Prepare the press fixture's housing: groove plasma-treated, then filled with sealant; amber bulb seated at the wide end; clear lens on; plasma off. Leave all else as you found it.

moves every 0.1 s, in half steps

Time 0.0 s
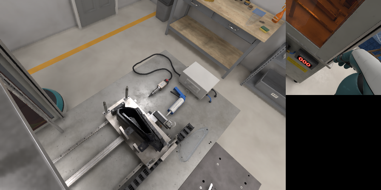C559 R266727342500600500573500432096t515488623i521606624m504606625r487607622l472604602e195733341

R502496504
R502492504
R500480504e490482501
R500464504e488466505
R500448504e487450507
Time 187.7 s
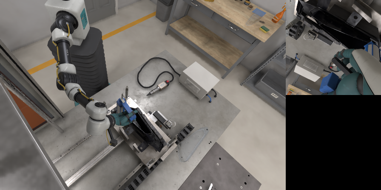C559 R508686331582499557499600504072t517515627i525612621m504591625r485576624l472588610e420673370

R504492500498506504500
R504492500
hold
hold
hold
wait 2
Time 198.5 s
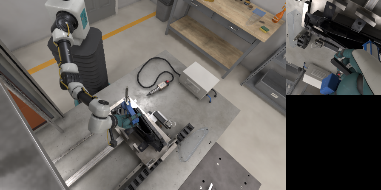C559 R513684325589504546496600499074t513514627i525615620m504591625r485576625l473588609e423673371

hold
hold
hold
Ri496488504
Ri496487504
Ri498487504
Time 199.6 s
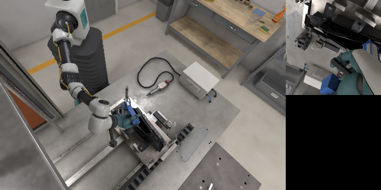C559 R513685325589504545496600499061t513514627i524588626m504591625r486576625l473588609e423673371

Ri500488500
Rt499517499i499488500
hold
hold
Ri497495499
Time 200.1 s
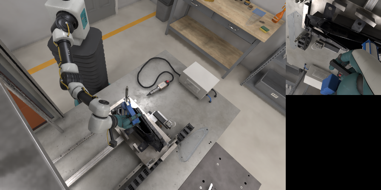C559 R513685325589504545496600499058t512513627i524582627m504591625r486574625l474588610e423673371

Ri497487499
hold
hold
Ri499491499
hold
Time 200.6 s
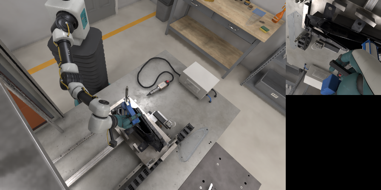C559 R513685325589504545496600499057t511513627i522579626m504591625r486574625l474587610e423673371

Rt501518499
hold
hold
Ri500512500
hold
Ri501514499
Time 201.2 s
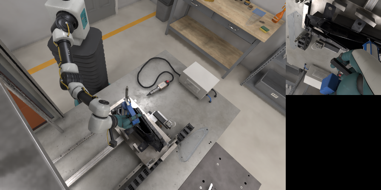C559 R513685325589504545496600499061t513514627i523588626m504591625r486575625l473588610e423673371

Rt497517499i502514498r501490499
Ri502514497
Ri501513496r501489498l504491502
Rt496517498i501513495
Ri500509497
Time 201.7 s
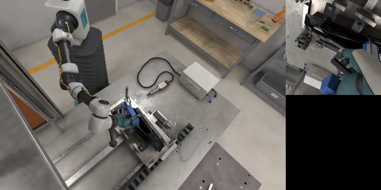C559 R513685325589504545496600499072t513514627i525611621m504591625r486575625l473588609e423673371

hold
hold
hold
R496492498504506500500
R499492490504508498500
hold
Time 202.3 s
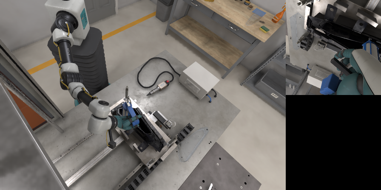C559 R513684323590502543498600499073t513514627i525614620m504591625r486575625l474588609e424673371

R496494502
hold
hold
R493492509504502502500
hold
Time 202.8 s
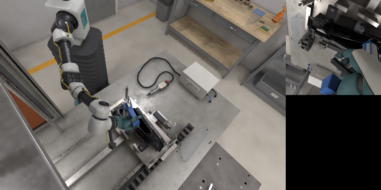C559 R513684323591502542498600500073t513514627i525614620m504591625r486575625l474588609e424673371

hold
hold
R493494507i497487504
hold
Ri499487504
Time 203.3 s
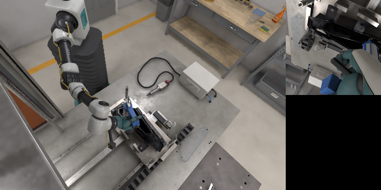C559 R513684323591502542498600500068t513514627i522604623m504591625r486575625l474588609e424673371

Ri502486502
Ri502487502
Ri501488501
Ri500491501
Ri500491501
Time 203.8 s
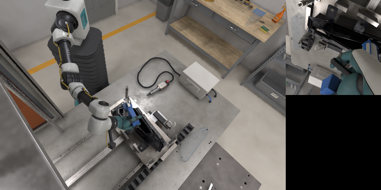C559 R513684323591502542498600500060t512514627i524586626m504591625r486575625l474588609e424673371

hold
hold
hold
hold
R493492509
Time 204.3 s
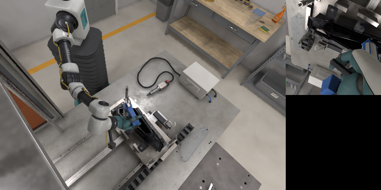C559 R513684323591502542498600500059t511513627i524584627m504591625r486574625l474588609e424673371

hold
hold
hold
Ri497487499
hold
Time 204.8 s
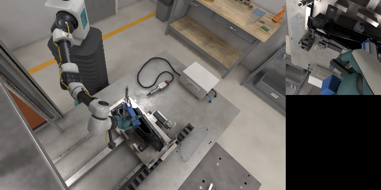C559 R513684323591502542498600500058t510513626i523581626m504591625r486574625l474588609e424673371

hold
Rt500518499i498493500
hold
Ri499493500
Rl503491502
hold
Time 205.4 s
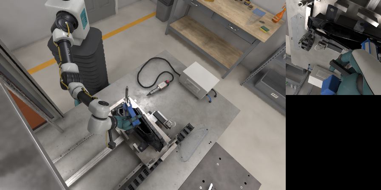C559 R513684323591502542498600500058t510513626i522580627m504591625r486573624l474588610e424673371

hold
Ri500510500
Ri500514499
Ri501514499
Rt498518499i502514498
